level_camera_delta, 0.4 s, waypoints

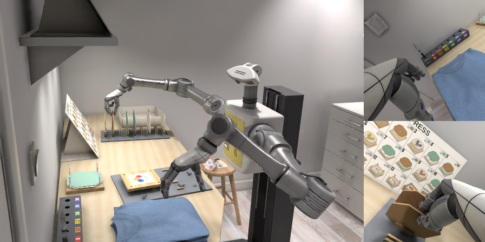R -412 619 2110, 0 100 0, -97 0 -23, 2, tips 17 39 135, 26 57 136, 6 57 136, -11 43 71. L 20 542 1012, 0 100 0, 96 0 27, 104, tips 9 10 133, 25 -112 135, 7 -113 135, -11 -113 131. Base. Camera 772, 1 30 95, 100 -2 0

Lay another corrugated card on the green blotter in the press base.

R510440470496511492498t501513495i498494497m500496498r500500497 L500500500500500500500 B500500500
